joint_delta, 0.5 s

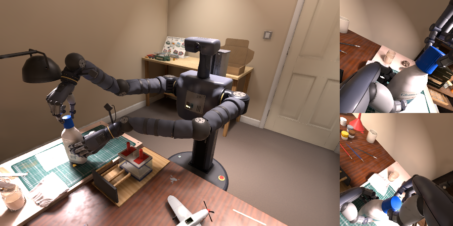R joints 93 20 -39 48 51 -91 0, 727 -231 225, 1 0 -100, 97 26 1, 16, tips 16 25 124, 16 69 125, 6 44 73, -10 40 65, -21 39 58. L joints 87 -4 -90 59 26 -40 142, 720 -217 105, 36 -83 -42, -92 -39 0, 40, tips 16 -18 124, 21 -73 126, 4 -73 126, -12 -72 121, -28 -68 109. Torso joints 458. Base. Camera 995 459 593, -72 -52 -47, -60 80 4

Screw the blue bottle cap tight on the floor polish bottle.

R517469414529343428873484t502524492i503478492m500500494r500500495l501501496 L501500500500501500499485t499479495i500512498m500508497r500501500l500499500 B500500500
